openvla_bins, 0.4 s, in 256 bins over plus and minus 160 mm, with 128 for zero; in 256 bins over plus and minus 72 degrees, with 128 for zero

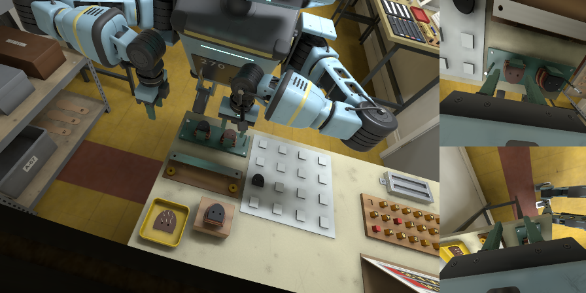R -202 -116 682, -15 52 84, 23 -80 55, 46. L 43 -52 722, -13 54 83, -96 -27 2, 53. Base. Camera 650, 15 -53 -84

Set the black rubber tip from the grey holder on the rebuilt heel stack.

128 128 128 128 128 128 106 160 164 98 129 128 128 123 128 128 128
